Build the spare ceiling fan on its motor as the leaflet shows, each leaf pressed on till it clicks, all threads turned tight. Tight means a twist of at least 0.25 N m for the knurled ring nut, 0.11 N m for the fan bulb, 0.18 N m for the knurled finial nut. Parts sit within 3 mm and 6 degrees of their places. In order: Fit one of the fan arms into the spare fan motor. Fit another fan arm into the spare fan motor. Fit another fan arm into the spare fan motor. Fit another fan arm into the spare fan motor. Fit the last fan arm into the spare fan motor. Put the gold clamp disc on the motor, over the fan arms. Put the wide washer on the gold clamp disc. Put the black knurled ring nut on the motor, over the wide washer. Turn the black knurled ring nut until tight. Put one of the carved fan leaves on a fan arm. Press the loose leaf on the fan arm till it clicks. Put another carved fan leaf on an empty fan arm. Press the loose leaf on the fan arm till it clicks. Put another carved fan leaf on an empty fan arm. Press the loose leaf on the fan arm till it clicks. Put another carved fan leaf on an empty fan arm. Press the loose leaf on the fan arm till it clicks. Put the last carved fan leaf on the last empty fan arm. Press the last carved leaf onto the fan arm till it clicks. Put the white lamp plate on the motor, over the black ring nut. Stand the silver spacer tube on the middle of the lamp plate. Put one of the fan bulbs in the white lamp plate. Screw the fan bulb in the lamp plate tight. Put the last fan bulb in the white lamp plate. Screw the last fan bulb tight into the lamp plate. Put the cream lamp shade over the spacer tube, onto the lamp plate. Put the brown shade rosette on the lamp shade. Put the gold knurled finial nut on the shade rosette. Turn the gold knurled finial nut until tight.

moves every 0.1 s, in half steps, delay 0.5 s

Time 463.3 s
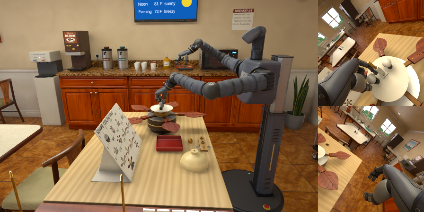C518 R548561711483599502402483508042t515519625i524575625m506575625r490540566l478539560e642552746 L503613613500600502591501458008t496470624i533438626m507455569r490459562l478460556e567570532

Lt502489498i499512498
Lt501488498i501513498
Lt498490498i502511498
Lt497490498i503511497
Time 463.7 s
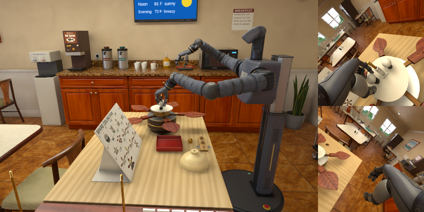C518 R548561711483599502402483508042t515519625i524575625m506575625r490540566l478539560e642552746 L504613613500600502591501458022t512479625i518429625m507455569r490459562l478460556e567570532

Lt496489498i504511497
Lt495488498i505512497
Lt495487498i505512497
Lt496486498i505513497
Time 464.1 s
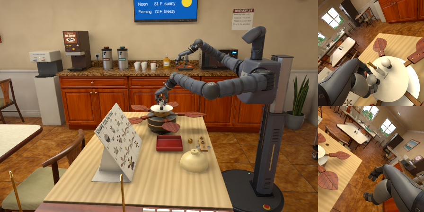C518 R548561711483599502402483508042t515519625i524575625m506575625r490540566l478539560e642552746 L503613613500600502591501458016t515475624i515433625m507455569r490459562l478460556e567570532

Lt497486499i503514497
Lt499486499i501514497
Li499513497
Lt497500500i503501500
